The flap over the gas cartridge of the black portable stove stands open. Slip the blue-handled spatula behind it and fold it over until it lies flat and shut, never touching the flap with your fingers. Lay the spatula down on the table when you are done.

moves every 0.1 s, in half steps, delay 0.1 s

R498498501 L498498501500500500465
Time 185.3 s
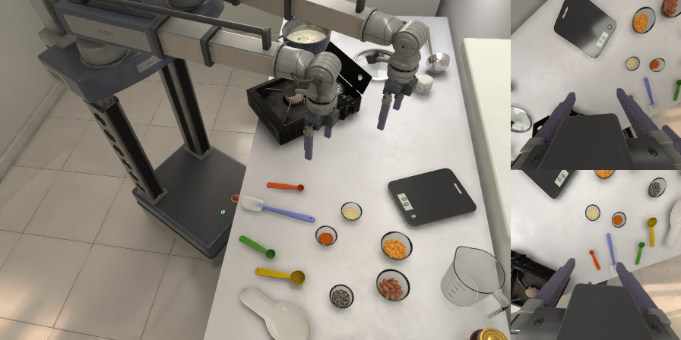C553 R526693412500600500437500422080e503630423 L576693435500600500437500422080e556630451

R489498494499502498500 L493498499499500498500
R473498483497504497500 L484498494497498497500
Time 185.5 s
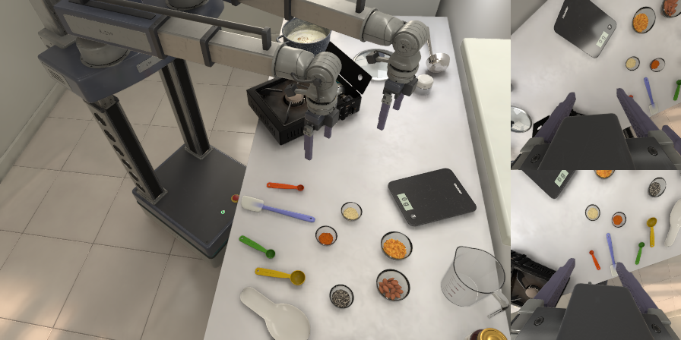C553 R525693412500600500437500422080e503630423 L576693435500600500437500422077e556630450

R448496465495508493500 L470496486495496493500
R424496450491512489500 L457496481492494491500
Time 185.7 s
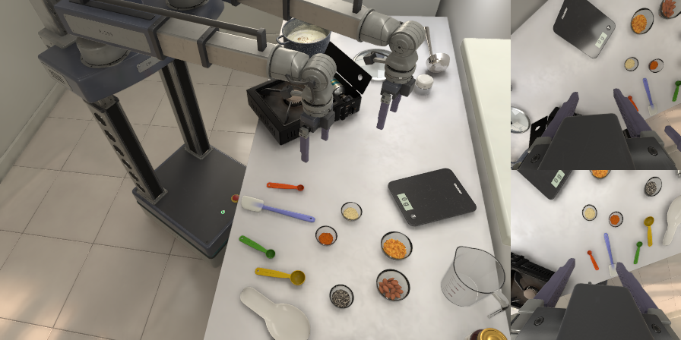C553 R521693409502600498435500424080e497630422 L573693433502600498439500421059e552630450

R411494438488516488500 L444494476489492485500
R405494436488516488500 L436492471489492483500
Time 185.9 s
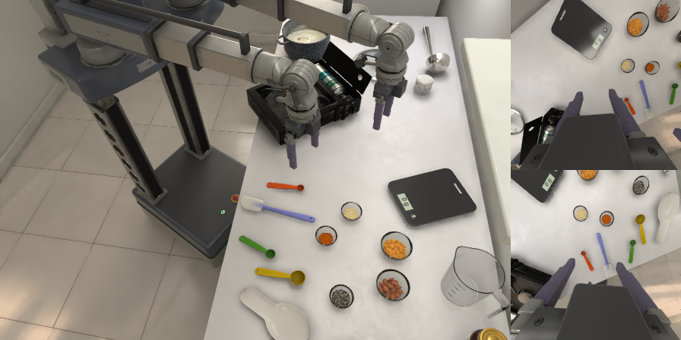C553 R512692402507600494431500428080e486630419 L568692431507600494441500419045e544630451

R405492434488516488500 L432492468489492483500
R405492434486516488500 L432490468489490483500
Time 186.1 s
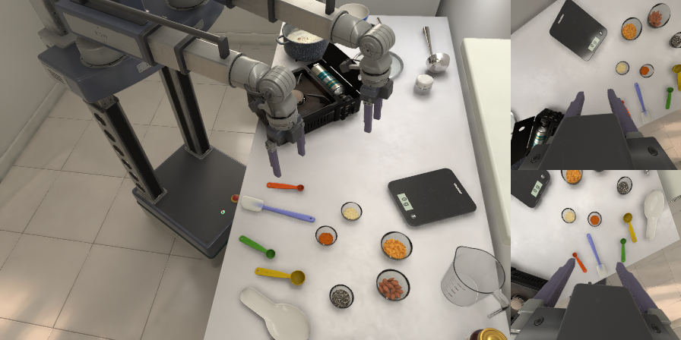C553 R499692393512599488426501433080e474630416 L559692426515598490444500417045e534630451

R407492433485516491500 L435488469488490481500
R407490433485516491500 L435486469488490481500
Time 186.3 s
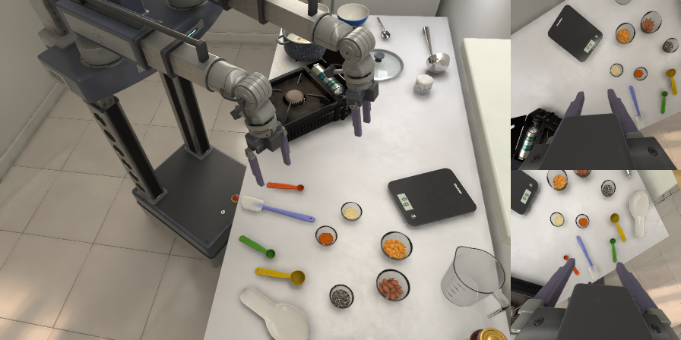C553 R492691388514598484423500436080e464630414 L554691424521597487446500416045e524630450

R405488436487516490500 L433484470489492483500
R403488435485516491500 L433484470489492483500
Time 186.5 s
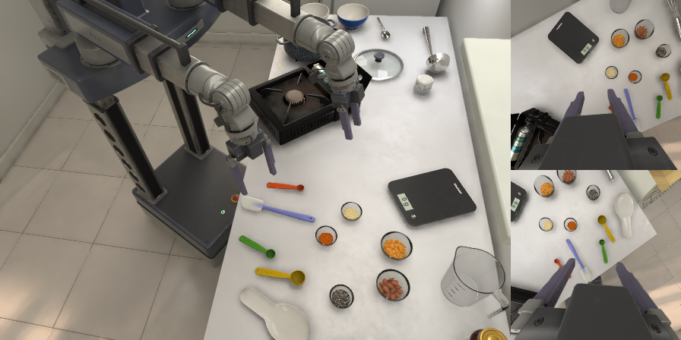C553 R479690379517596477418500442080e453630412 L545689420529594483450500414045e514630450

R405486434485516491500 L436482471490492482500
R407486435485516491500 L436480471490490482500
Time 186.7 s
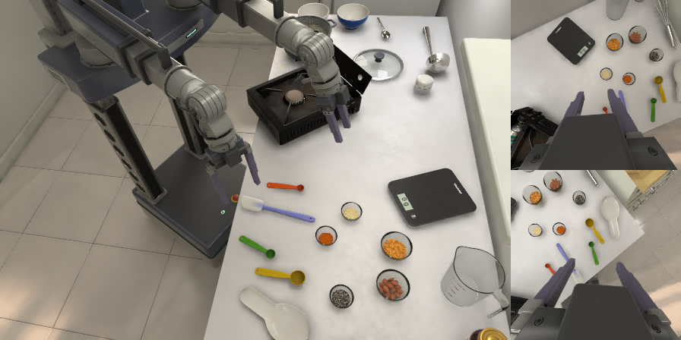C553 R472689374518594473416500446080e444630410 L540688417534592482452500412045e504630449

R405484434485516491500 L436478471490490481500
R405484434484516494500 L436478471490492481500
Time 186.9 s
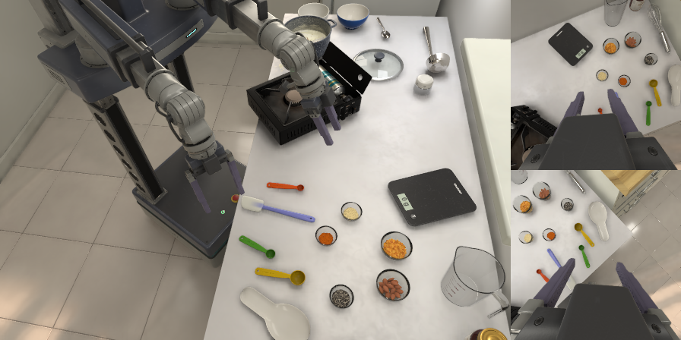C553 R462688367520592467413501451080e434630408 L533686414541589480455500411045e494630448

R405482434484516494500 L436476471490492482500
R405482436484516494500 L436476471492492482500
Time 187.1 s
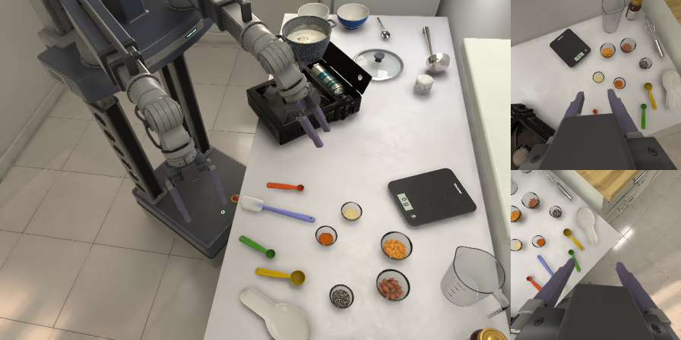C553 R452686360520590461410501456080e426630406 L526683411547585478458500409045e485630447

R405480434484516494500 L436474473492490482500
R405480436482516494500 L436474473492490482500
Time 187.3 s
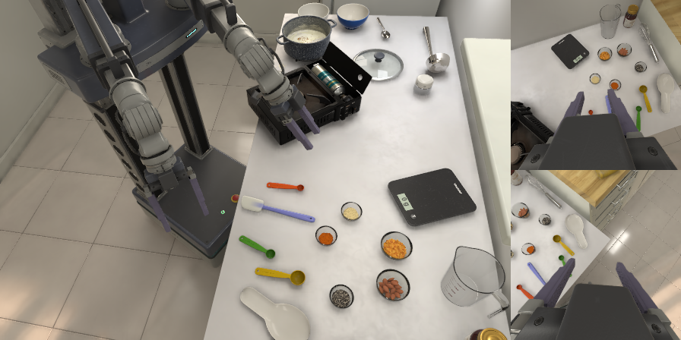C553 R439684351520586453408501462080e418630404 L517680407556580477462500407045e476630445

R405478436483516496500 L442474475493492483500
R408478437483516496500 L448474479494494485500
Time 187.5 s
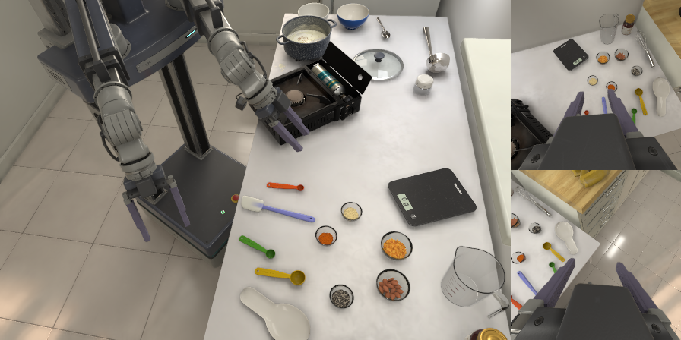C553 R431682346519584448406500466080e410630401 L513678405560577477464500407045e467630443

R423480446486514497500 L461478484495494487500
R442484461490512498500 L471484488496496491500
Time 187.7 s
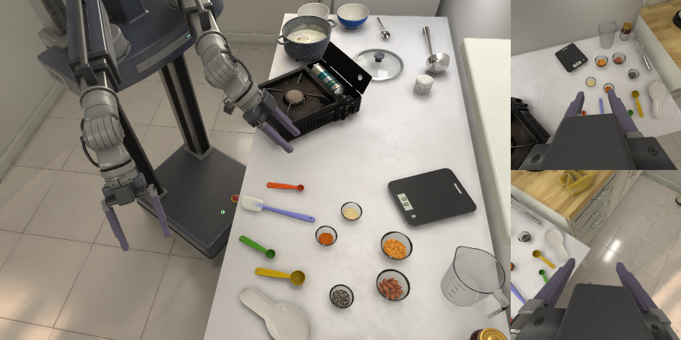C553 R421680338517580442404500472080e404630399 L507675403565573477467500406045e461630442

R467490479493506499500 L484490494
R488494492 L496496500499500498500
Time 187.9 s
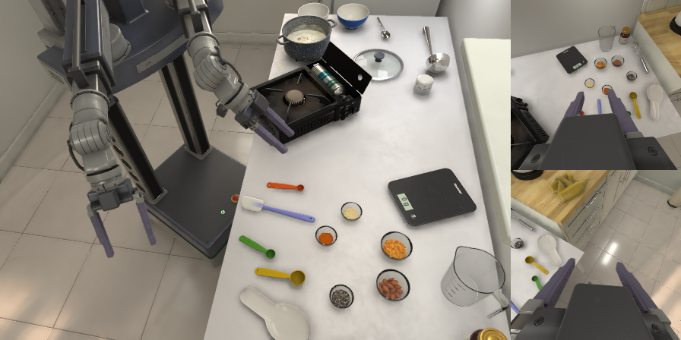C553 R418680337516579441404500473080e402630398 L506675402566572477467500406045e459630441

hold
hold
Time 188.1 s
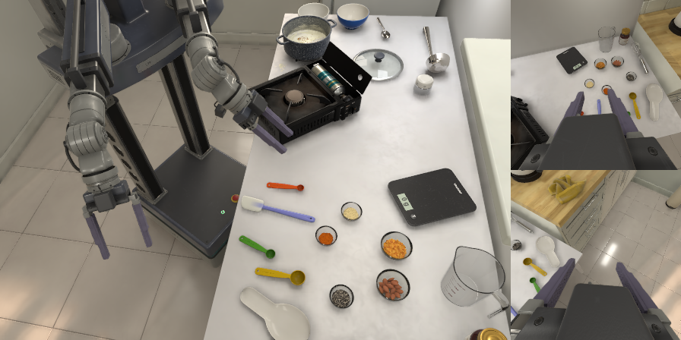C553 R418679336516579441404500473080e401630398 L506675402566572477467500406045e459630441

hold
R501498502
hold
R502498504
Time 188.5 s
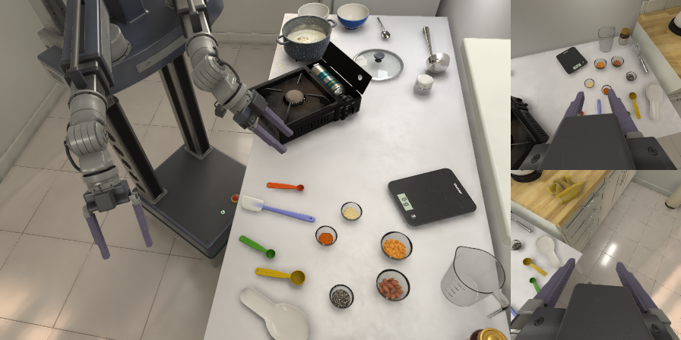C553 R418679337516579441404500473080e401630398 L506675402566572477467500406045e459630441

L503498501
hold
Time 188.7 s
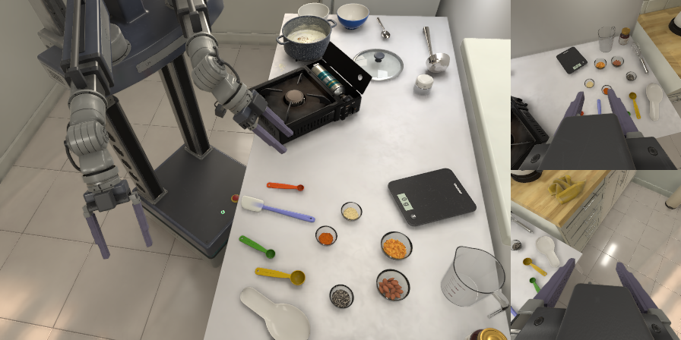C553 R418679337516579441404500473080e401630398 L506675402566572477467500406045e459630441

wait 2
R503500501 L501502502
R501506502 L501506502
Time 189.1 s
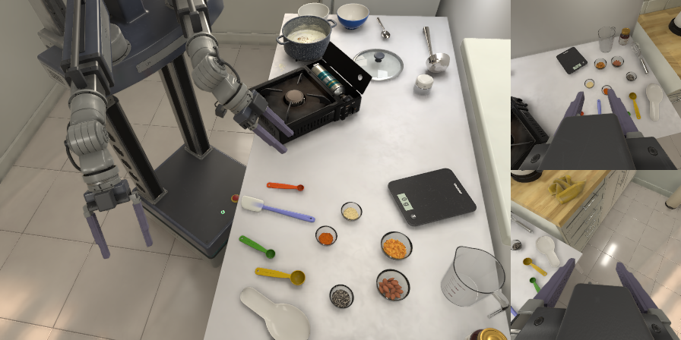C553 R418679337516579440404500473080e401630398 L506675402566572477467500406045e459630441

R501514502e500516500 L501514502e500516500
R501522502e500524500 L501522502e500524500
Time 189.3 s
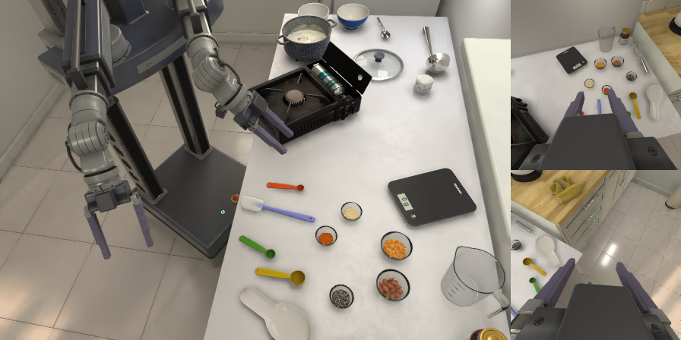C553 R418681337516579441404500473080e401632398 L506676402566572477467500406045e459632441

R501530502e500532500 L501532502e500532500
R501538502e499540498 L501540502e502540499
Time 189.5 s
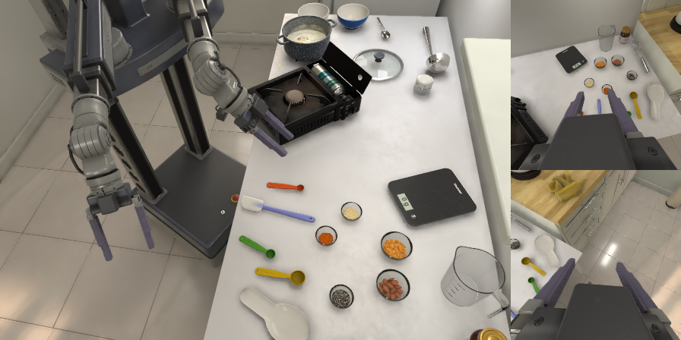C553 R418684337516579440404500473080e401635398 L506680402566572477467500406045e459635441

R501546502e501544497 L501546502e502544499
R501552502e501546493 L501552502e504546498
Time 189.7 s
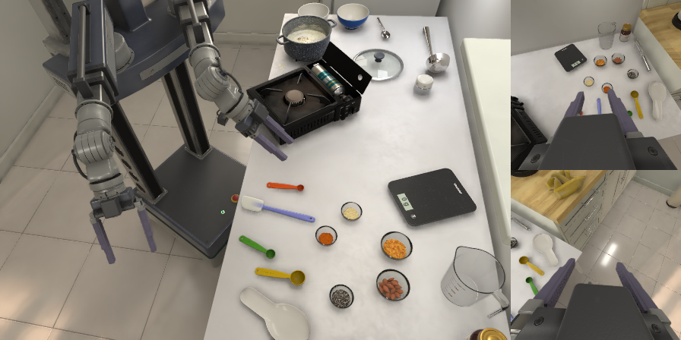C553 R418689337516579441404500473080e401640398 L506685402566572477467500406045e459640441

R502556499e502546490 L501556502e506546498
R502554499e501546493 L503554501e505546496
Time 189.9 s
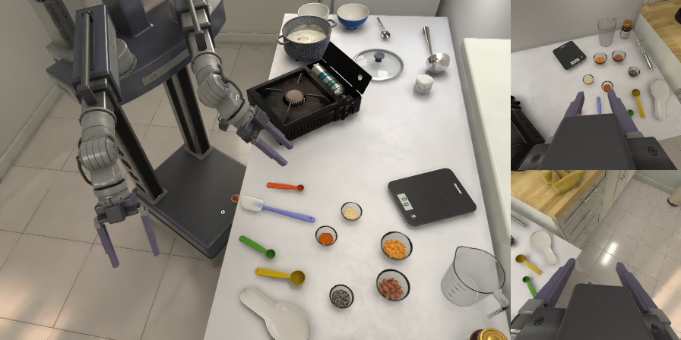C553 R418695337516580442404500473080e402645398 L506690402565573477467500406045e459645441

R501552502e501544497 L503552501e503544497
R502552504e500546500 L501552502e502546499
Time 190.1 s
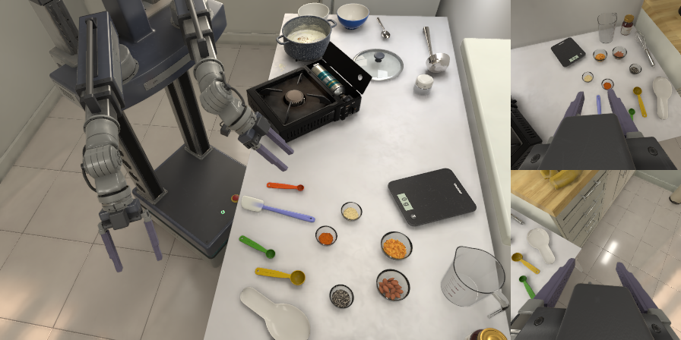C553 R418700337516580442404500473080e402650397 L506695402565573477467500406045e460650441

R501550502e499544498 L501550502e502544499
R501550502e499546498 L501550502e500546500
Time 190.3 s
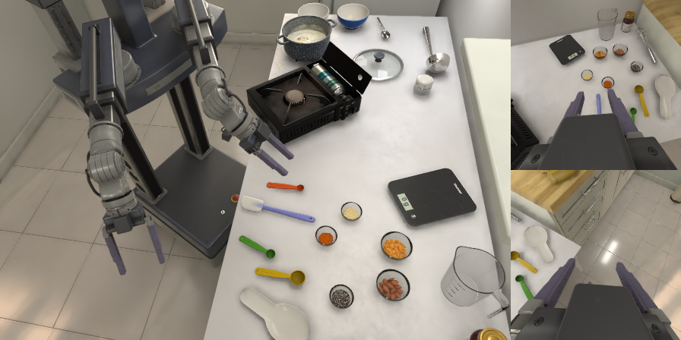C553 R418705337516580442404500473080e402655397 L506700402565573477467500406045e460655441

R501550502e499546498 L501550502e499546498
R501550502e501546497 L501550502e499546498
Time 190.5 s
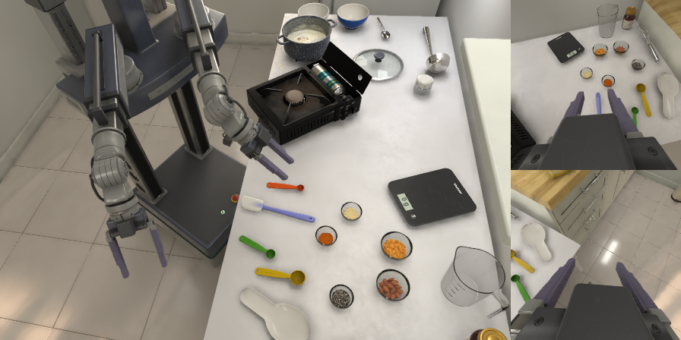C553 R418710337516580442404500473080e402660398 L506705402565573477467500406045e459660441

R500552500e501546497 L501552502e501546497
R500552500e501546497 L500552500e501546497
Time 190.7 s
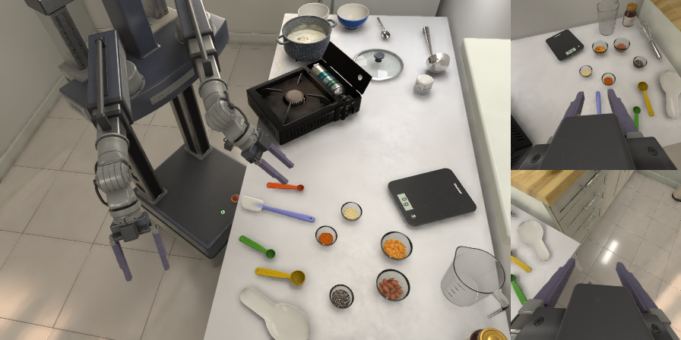C553 R418716337516580442404500473080e402665397 L506712402565573477467500406045e459665441

R501552502e501546497 L500552500e501546497
R501550502e500544500 L501550502e502544499
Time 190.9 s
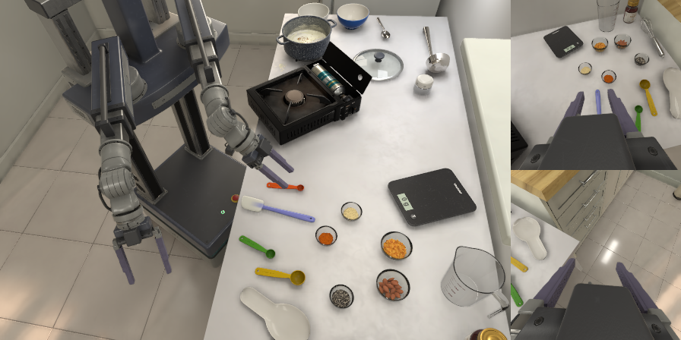C553 R418720337516580442404500473080e402670397 L506715402565573477467500406045e459670440

R501552502e501546497 L501552502e502546499
R501552502e501546497 L501552502e502546499
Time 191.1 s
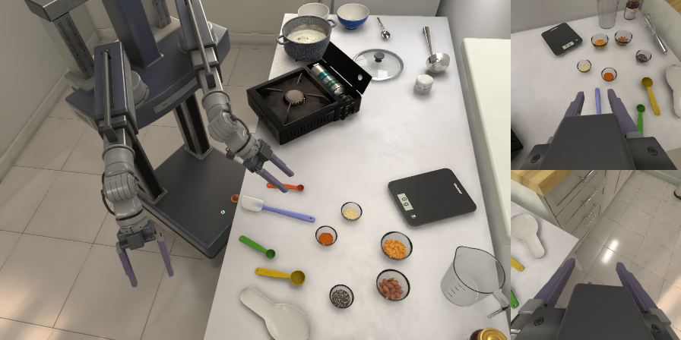C553 R418725337516580442404500473080e402675397 L506720402565573477467500406045e460675441

R501550502e500546500 L501550502e502546499
R501548502e500544500 L501548502e500544500
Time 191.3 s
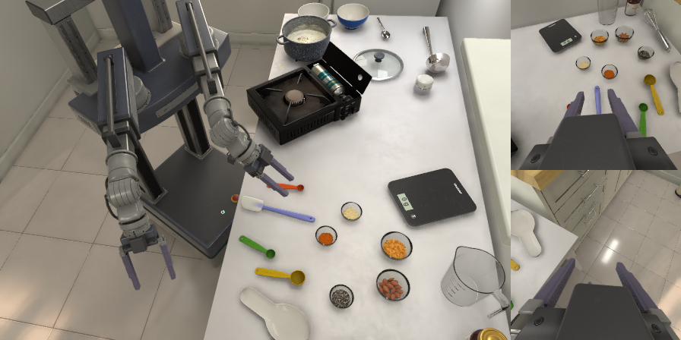C553 R418730337516580442404500473080e402680397 L506725402565573477467500406045e459680441

R501550502e501544497 L501550502e501544497
R502552499e500544496 L500552500e501544497
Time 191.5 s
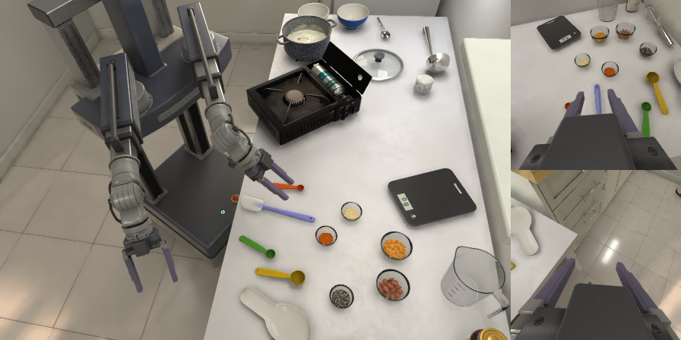C553 R418735337516580442404500473080e402685398 L506730402565573477467500406045e459685441

R502552499e500546496 L501552502e501546497
R501552502e499546498 L501550502e502546499
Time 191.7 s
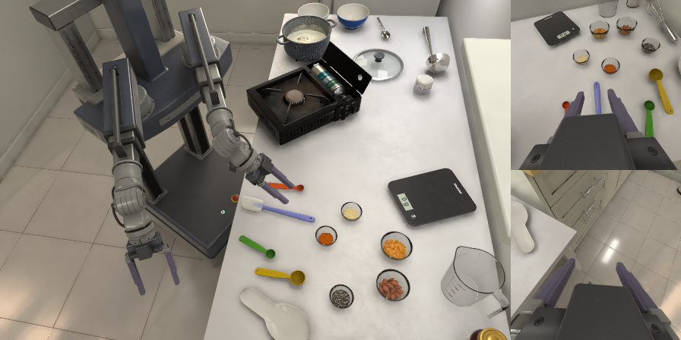C553 R418741337516580442404500473080e402690397 L506737402565573477467500406045e459690441

R501550502e500546500 L501550502e502546499
R501548502e500544500 L500550500e501544497
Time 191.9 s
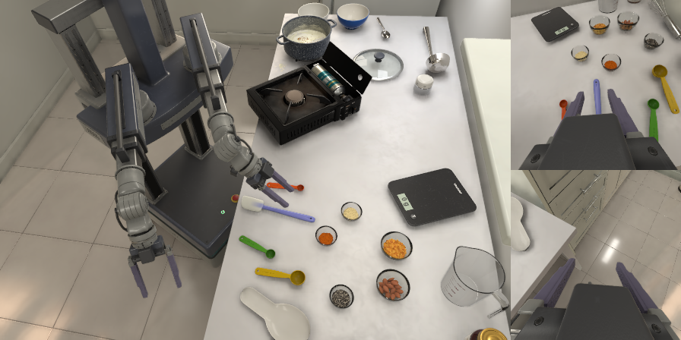C553 R418746337516580442404500473080e402695397 L506742402565573477467500406045e459695441

R501550502e500544500 L500550500e501544497
R501550502e500546500 L501548502e499546498
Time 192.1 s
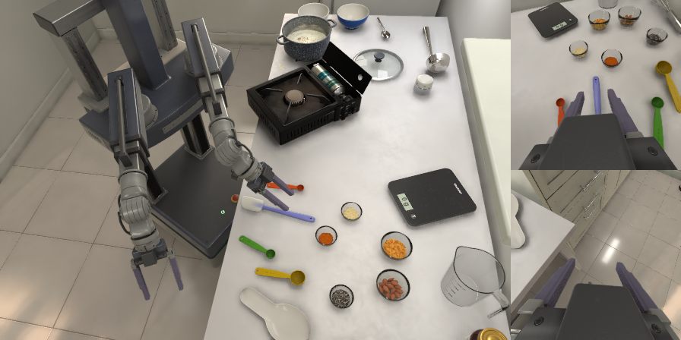C553 R418750337516580442404500473080e402700398 L506745402565573477467500406045e459700441

R500544500e499546503 L501544502e498546501
R500534500e498542505 L501536502e496542502
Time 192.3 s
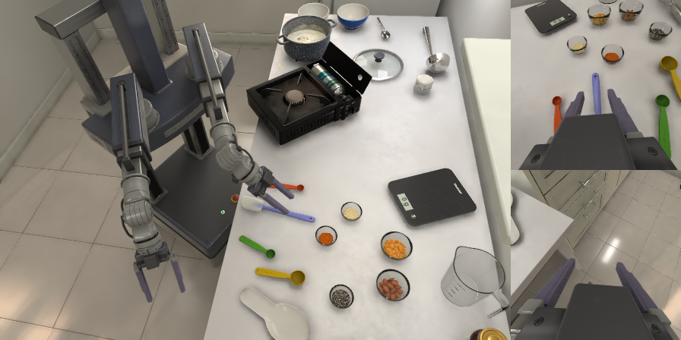C553 R418755337516579441404500473080e402705398 L506750402565572477467500406045e459705441

R501524502e500530504 L500524500e497530499
R501514502e500516500 L500514500e499516498
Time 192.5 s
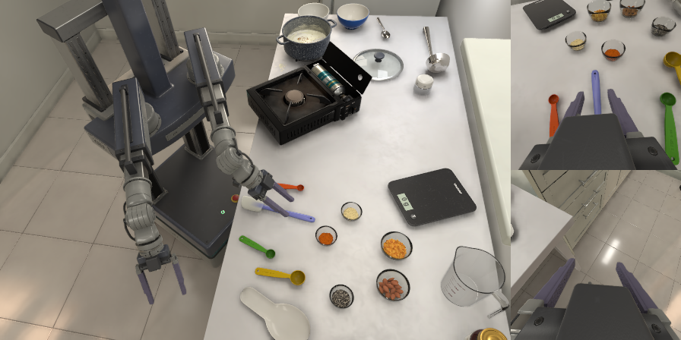C553 R418758337516579440404500473080e401708398 L506753402566572477467500406045e459708441

hold
L501500502
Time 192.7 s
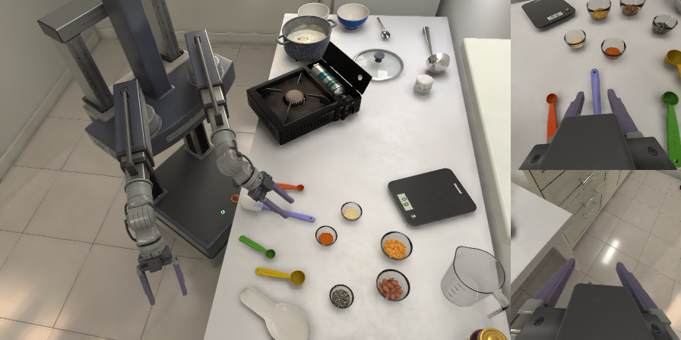C553 R418759337516579440404500473080e401709398 L506754402566571477467500406045e459709441

hold
hold
L503506501502500506500
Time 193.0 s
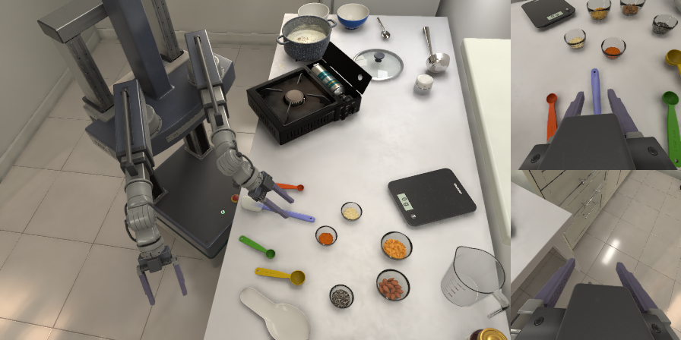C553 R418758337516579440404500473080e401709398 L506754402566572477467500406045e459709441

L503514501504500509500
L504520500504500516500
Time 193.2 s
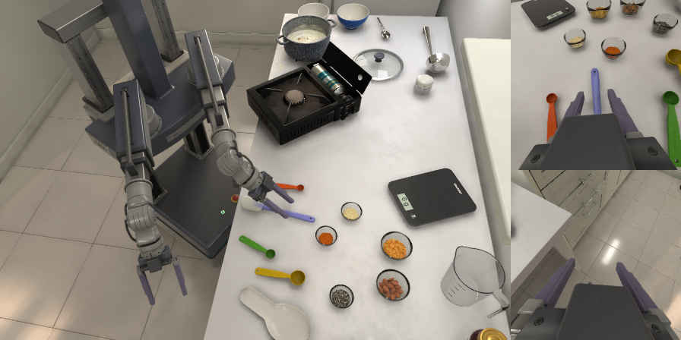C553 R418758337516579440404500473080e401709398 L506755402564573478467500406045e460709440

L504524500505500517491
L504522500504500516500
